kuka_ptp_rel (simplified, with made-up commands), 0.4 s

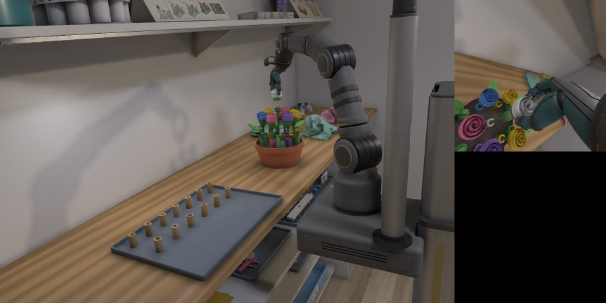R joints 33 13 -9 73 -3 58 8, 444 -329 294, -1 0 -100, 67 -75 0, 36, tips 13 14 104, 20 63 105, 5 63 105. Torso joints 538. Base. Camera -167 1029 524, 51 -81 -30, -85 -51 -8

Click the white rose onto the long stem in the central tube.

PTP_REL {A1 -0.10, A2 -0.23, A3 0.01, A4 0.65, A5 -0.12, A6 -0.41, A7 0.14}
GRIP(21.5)
